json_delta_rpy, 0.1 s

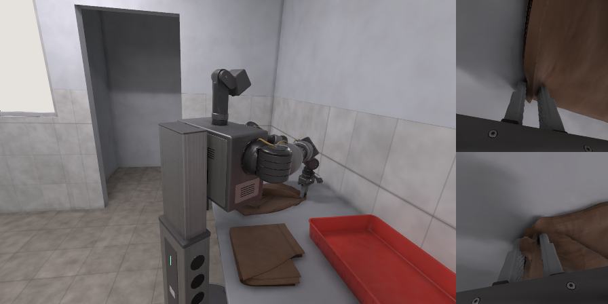R 649 -64 18, -5 3 -100, -100 -3 5, 23. L 655 160 15, -8 -1 -100, -100 -3 8, 18. Base. Camera -460 -658 638, 62 73 -30, 77 -64 4

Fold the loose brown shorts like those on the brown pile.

{"right": {"position": {"x": -0.7, "y": 0.1, "z": -0.5}, "grip": 0.13}, "left": {"position": {"x": -1.1, "y": 0.5, "z": 0.3}, "grip": 0.10}}
